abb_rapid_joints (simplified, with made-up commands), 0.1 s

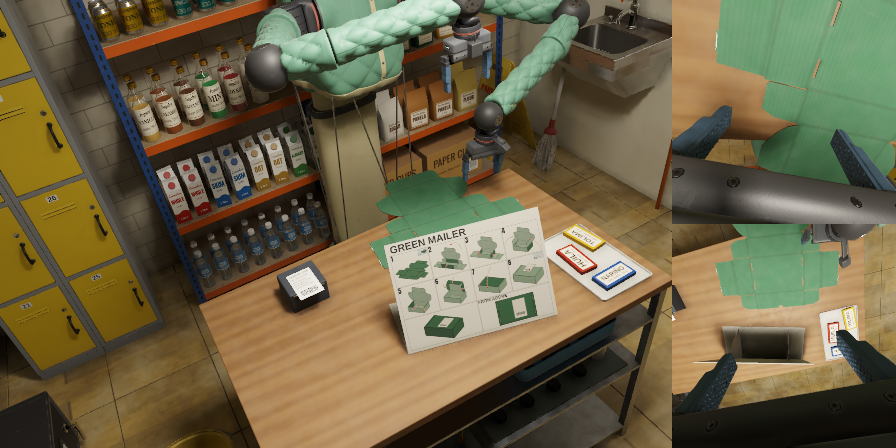R joints 100 28 -84 101 -79 98 -106, 740 2 1360, 0 0 -100, 0 100 0, 110. L joints 73 50 -103 120 69 -68 -112, 588 164 917, -2 -10 -99, -11 -99 10, 110. Torso joints 854. Base. Camera 1905 -827 2058, -74 26 -62, 43 89 -15
T_ROB_R: MoveAbsJ [100.3,28.0,-84.3,101.0,-79.4,98.4,-105.8], v10, fine, tool0;
T_ROB_R: g_MoveTo 110.0;
T_ROB_L: MoveAbsJ [72.7,50.1,-102.9,120.5,68.6,-68.4,-112.0], v10, fine, tool0;
T_ROB_L: g_MoveTo 110.0;
Set_torso [853.6];
Set_base [0.0,0.0,0.0];

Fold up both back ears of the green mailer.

T_ROB_L: MoveAbsJ [73.0,50.0,-103.6,120.4,68.2,-68.5,-112.8], v30, fine, tool0;
